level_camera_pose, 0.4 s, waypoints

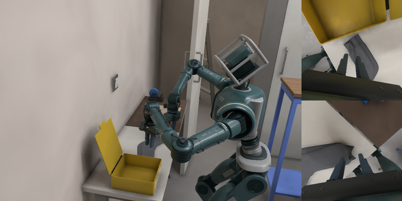R 150 800 1510, -3 100 -3, 75 4 66, 38. L 15 730 1216, -3 100 1, -71 -3 70, 22. Base. Camera 845, 1 37 93, 100 -3 0
R538700627497600497575504566038 L504683554497600501429497570022 B500500500

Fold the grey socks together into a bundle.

R535707624495600495577507564038
